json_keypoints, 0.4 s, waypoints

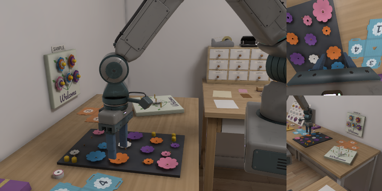R 494 290 849, 1 0 -100, -2 100 0, 58. Base. Camera 199 814 1175, 37 -89 -28, -93 -38 -2
{"arm": {"points": [492.4, 289.9, 969.2, 494.7, 251.0, 849.2, 492.9, 329.1, 849.3]}, "base": [0.0, 0.0, 0.000]}

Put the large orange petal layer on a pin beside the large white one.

{"arm": {"points": [491.9, 288.2, 943.6, 494.3, 249.7, 823.4, 492.5, 327.8, 823.8]}}
